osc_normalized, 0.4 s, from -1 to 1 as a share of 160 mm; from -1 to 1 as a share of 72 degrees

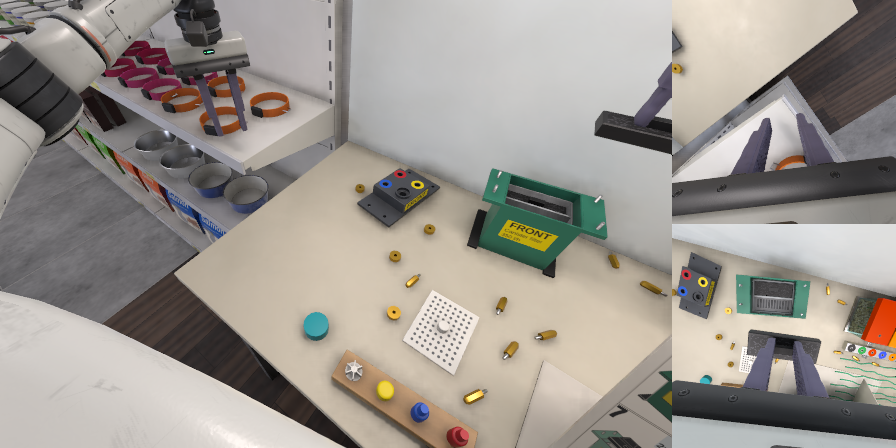R 590 -207 339, 0 -1 -100, -16 -99 1, 28. L 576 460 186, 0 0 -100, -74 67 0, 40. Base. Head 23 49. Camera 142 30 511, 61 26 -75, 39 -92 0

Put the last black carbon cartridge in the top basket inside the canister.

[-0.004, -0.013, 0.001, 0.000, 0.000, 0.000, 0.65, 0.005, -0.008, 0.003, 0.000, 0.000, 0.000, 0.37, 0.012, 0.000, 0.050, 0.000, 0.000]
